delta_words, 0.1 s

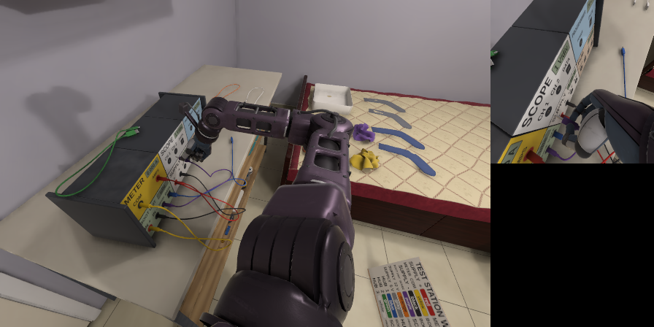R -188 418 433, -65 60 -47, 5 64 76, 0, tips 15 30 90, 16 47 92, 6 37 53, -9 36 47, -18 35 43. Base. Head -65 44. Camera 1366, 0 70 71, 100 0 0

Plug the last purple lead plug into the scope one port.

R left 9 down 14 away 1 tipaway 0t503518488i504483488m500500500r500500500l500500500 B500500500
